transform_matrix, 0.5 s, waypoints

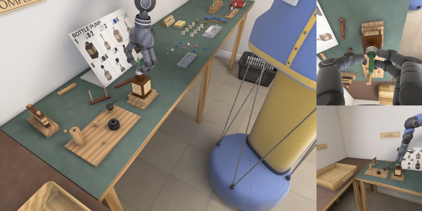R 651 -267 178, 22 3 -98, -44 89 -7, 24, tips 0 -23 159, 15 26 161, -15 22 160. Base. Camera 829 449 651, -25 -68 -69, -93 38 -3
matrix: -0.870 -0.441 0.219 0.651 -0.446 0.895 0.028 -0.267 -0.208 -0.074 -0.975 0.178; gripper: 0.024; thumb: 0.000 -0.023 0.159; index: 0.015 0.026 0.161; middle: -0.015 0.022 0.160
base: 0.000 0.000 0.000

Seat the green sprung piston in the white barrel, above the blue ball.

matrix: -0.870 -0.441 0.220 0.649 -0.446 0.894 0.027 -0.267 -0.209 -0.075 -0.975 0.183; gripper: 0.021; thumb: 0.000 -0.022 0.158; index: 0.015 0.021 0.160; middle: -0.015 0.020 0.160
